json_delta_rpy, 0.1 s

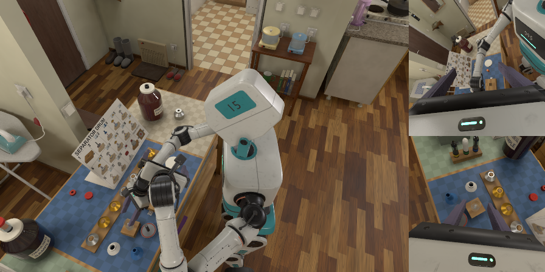R 568 152 132, 43 35 -83, 63 -77 0, 64. L 355 98 516, 15 -78 -61, -89 17 -43, 128. Camera 197 592 1269, 3 -63 -77, -100 -4 0

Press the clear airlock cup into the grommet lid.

{"right": {"position": {"x": 1.8, "y": 2.7, "z": -11.0}, "grip": 0.39}}
